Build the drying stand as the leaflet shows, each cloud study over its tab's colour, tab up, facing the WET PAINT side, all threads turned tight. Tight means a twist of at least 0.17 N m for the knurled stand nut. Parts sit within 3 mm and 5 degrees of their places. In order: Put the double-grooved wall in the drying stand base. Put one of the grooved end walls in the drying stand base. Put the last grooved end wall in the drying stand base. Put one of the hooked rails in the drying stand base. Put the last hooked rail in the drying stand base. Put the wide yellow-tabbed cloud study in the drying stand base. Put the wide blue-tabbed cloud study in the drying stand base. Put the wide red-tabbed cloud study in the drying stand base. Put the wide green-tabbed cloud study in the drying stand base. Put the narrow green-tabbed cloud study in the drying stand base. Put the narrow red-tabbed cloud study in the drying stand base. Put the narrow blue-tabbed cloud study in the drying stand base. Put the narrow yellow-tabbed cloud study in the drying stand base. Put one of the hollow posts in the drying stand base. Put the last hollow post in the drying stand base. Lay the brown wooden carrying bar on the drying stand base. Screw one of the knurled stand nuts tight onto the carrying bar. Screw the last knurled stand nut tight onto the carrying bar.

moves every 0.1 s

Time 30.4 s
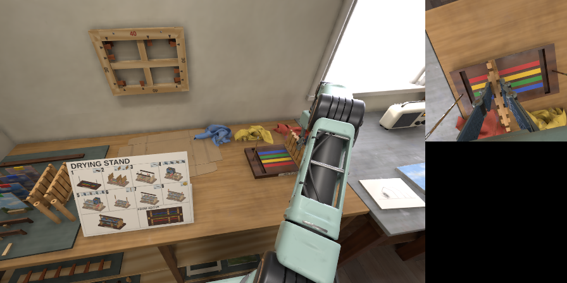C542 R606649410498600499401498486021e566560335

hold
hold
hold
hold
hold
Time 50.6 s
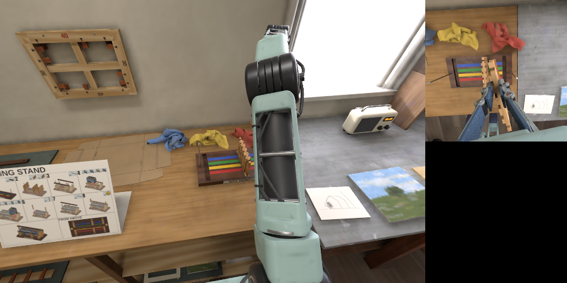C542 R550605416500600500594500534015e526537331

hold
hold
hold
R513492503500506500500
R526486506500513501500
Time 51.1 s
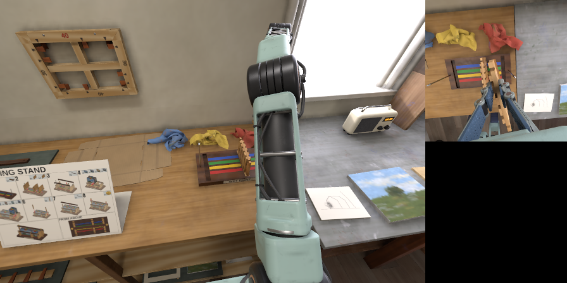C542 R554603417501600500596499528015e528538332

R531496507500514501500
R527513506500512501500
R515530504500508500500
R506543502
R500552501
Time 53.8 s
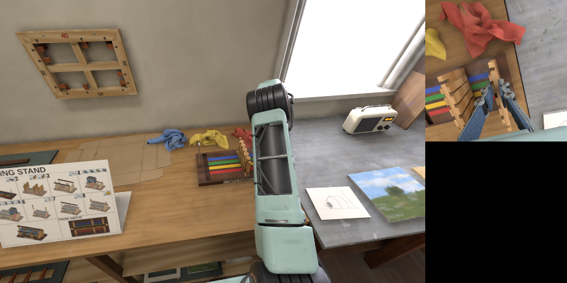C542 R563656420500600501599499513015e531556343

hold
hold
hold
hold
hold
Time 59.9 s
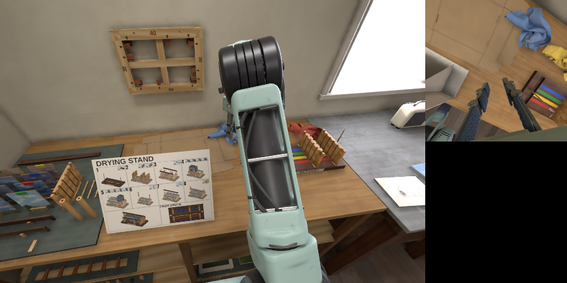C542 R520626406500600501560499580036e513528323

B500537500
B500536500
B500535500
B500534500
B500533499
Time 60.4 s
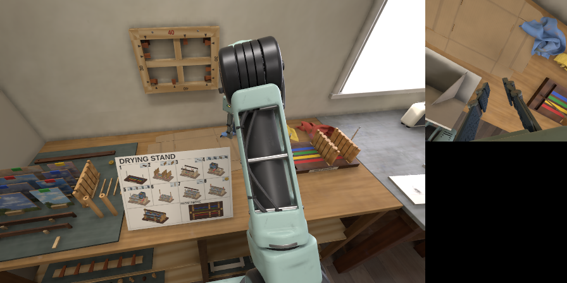C542 R520626406500600501560499580036e513528323

B500531499
B500529500
B499527500
B499525500
B500524500
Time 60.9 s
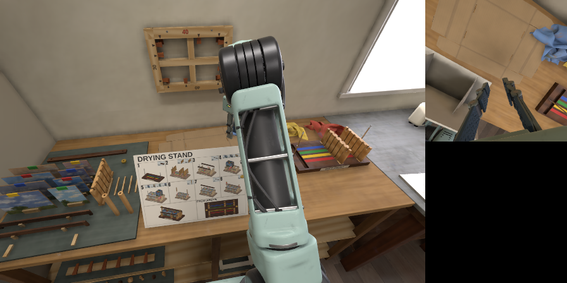C542 R520626406500600501560499580036e513528323

B501522500
B500519500
B500517500
B500515500
B500512499
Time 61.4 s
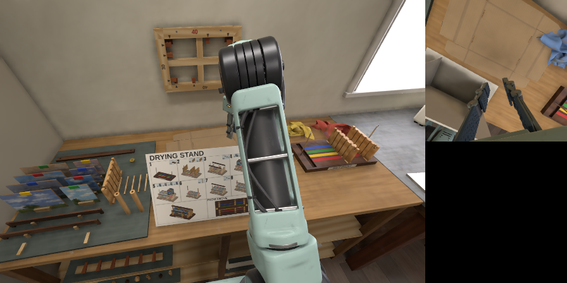C542 R520626406500600501560499580036e513528323

B500509499
B500507500
B500505500
B500503500
hold
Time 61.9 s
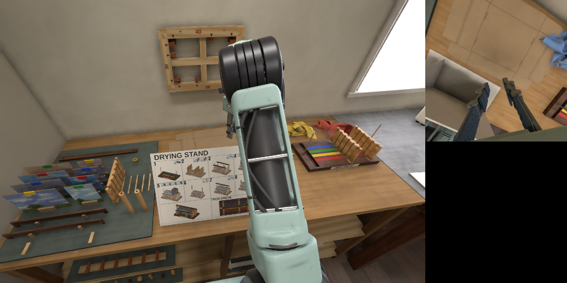C542 R520626406500600501560499580036e513528323

hold
R497500500500499500500
R481503502500491500500
R463505503500483500500
R450507503500477499500
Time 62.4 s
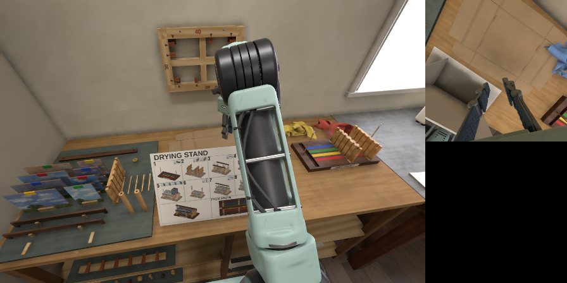C542 R512627407500600501549500587036e510529323

R445507502500474499500
R444508500500473500500
R444508498500472500500
R445507496500472500500
R444508494499472500500
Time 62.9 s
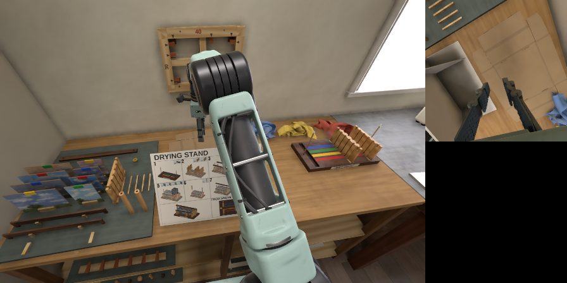C542 R485631407501600501506499600036e500534324

R444508492499472501500
R446509490500473501500
R446508487500473501500
R447507486500473500500
R448508484500472500500
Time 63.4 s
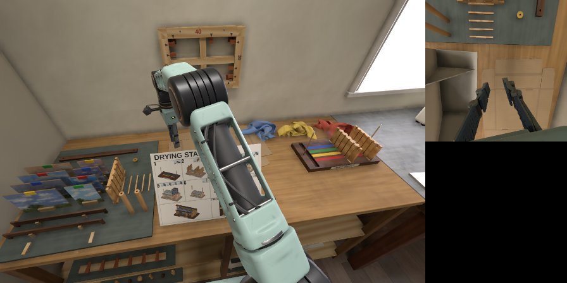C542 R453635401500600500451500587036e490541325

R448508482500472501500
R449508479500472501500
R449508478500472500500
R451508476500473500500
R450508473500473501500
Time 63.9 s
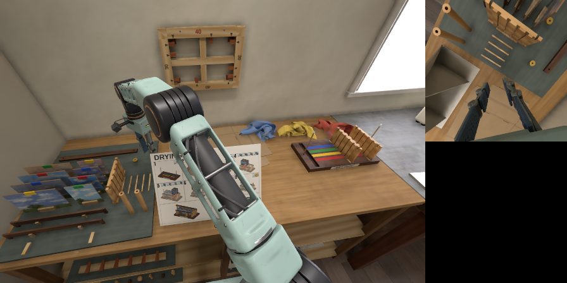C542 R425640389500600500413501550036e478549323

R453507472500473501500
R453508469499472500500
R453508468500473500500
R455508468500474501500
R462507470500477501500
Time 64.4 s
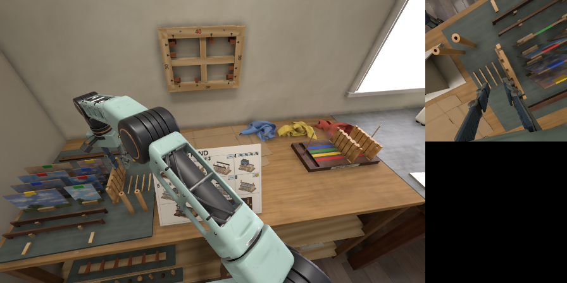C542 R402644374500600499400500506036e466558317

R469506474500481501500
R482503485500489500500
hold
hold
R500500501
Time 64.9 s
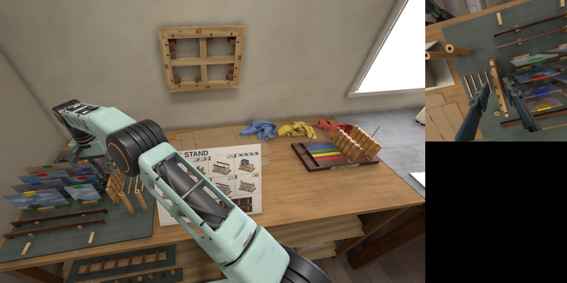C542 R392645365500600499401500483036e461562315

hold
hold
R500511500
R500522500
R500525500
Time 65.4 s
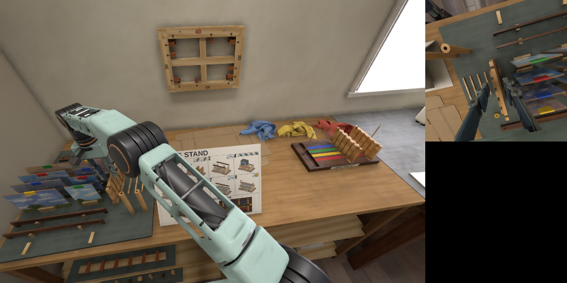C542 R391650365500600499401500483036e461564315

R499519501500500501500
R500513500
R500507500
hold
R500500500
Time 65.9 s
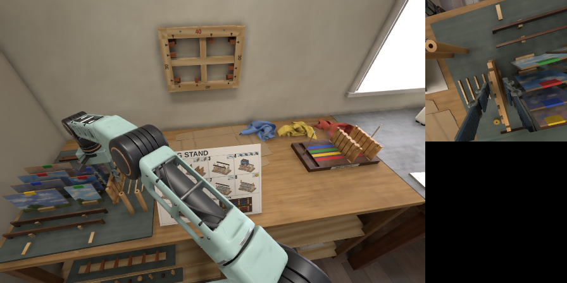C542 R391656366499600499401499483036e461566316

R500500500500500500472
hold
hold
hold
hold
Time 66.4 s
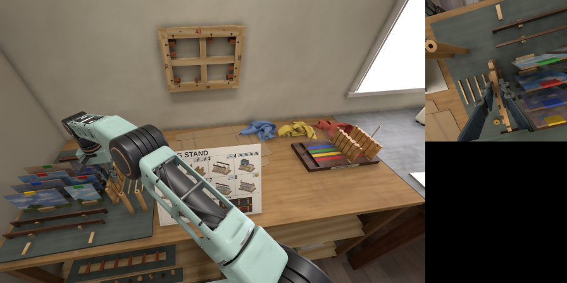C542 R391656366499600499401499483015e461566316

hold
R500497500
R501482501
R503465504
R513460512
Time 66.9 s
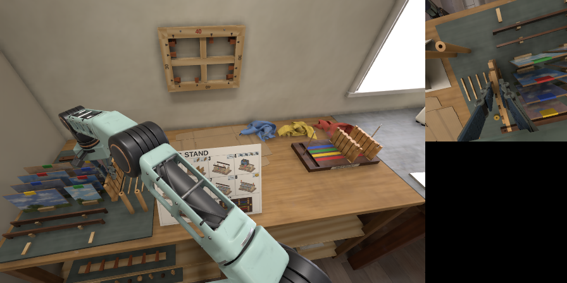C542 R392649366499600499401499483015e462563315

R524465522
R533473529
R536479531
R538484531
R539487531
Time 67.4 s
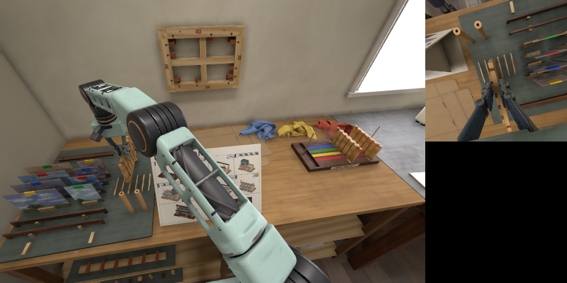C542 R408635381499600499401499483015e472554321

R541488531
R542489529500501499500
R544490528
R544491526
R545492525
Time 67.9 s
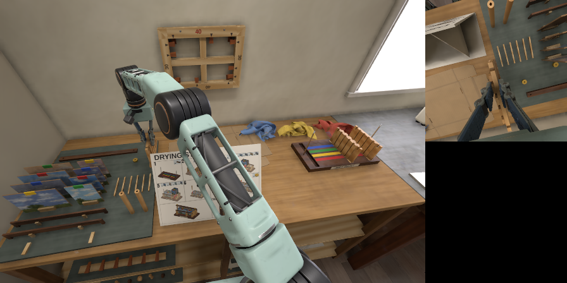C542 R432630396499600499401499484015e484549327

R546493523
R547493522
R548493521
R550493519
R552494517501500499500
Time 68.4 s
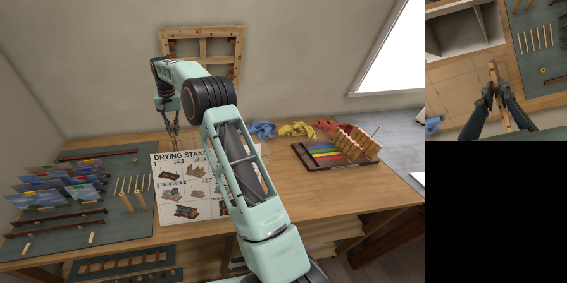C542 R457626408499600499401499484015e497545331

R554493515
R554493513e530491504
R554493511e530491503
R554494509
R555493506500501500500
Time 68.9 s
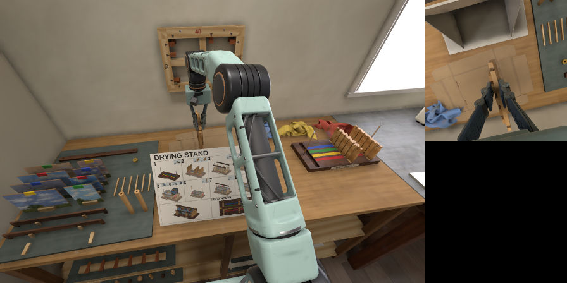C542 R486623415500600500401500484015e513539332

R556493504
R556494502
R554494500500500499500
R555494498
R556493496
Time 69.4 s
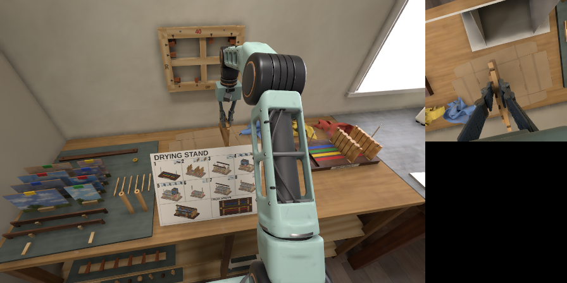C542 R513620416500600500401499485015e526534330

R555494494
R554494492
R553494490
R552494489
R547495489
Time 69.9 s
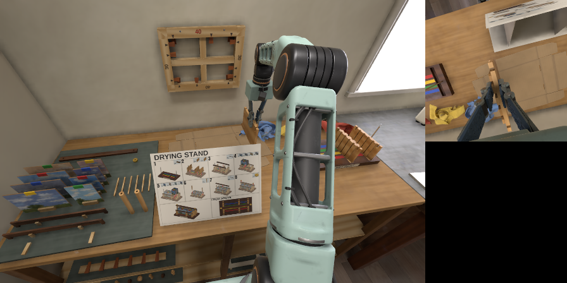C542 R543617412500600500401500485015e539530325

R540496490
R522497494500501499500
R507498498
hold
hold
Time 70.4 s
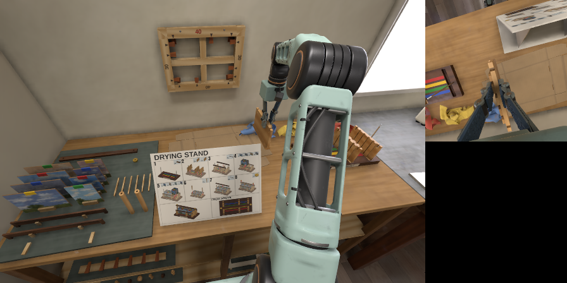C542 R556616408500600500401500485015e543529323

hold
B500497500
B500491500
R501500500500500501500 B500484500
B500478500
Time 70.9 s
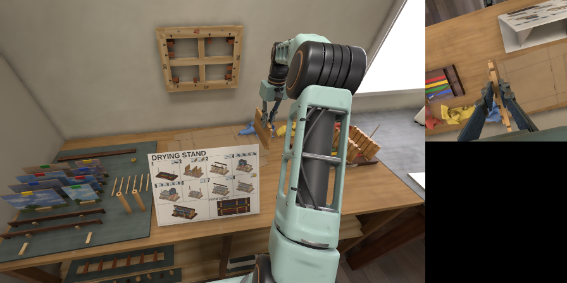C542 R556616408500600500401500485015e543529323

B500473500
B500469500
B500466499
B500465499
B500465500
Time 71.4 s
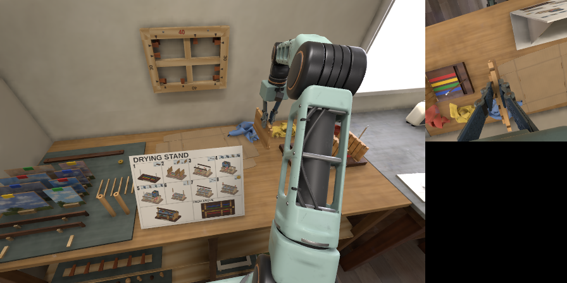C542 R556616408500600500401500485015e543529323

B500467500
B500470500
B500474500
B500478500
B500483500
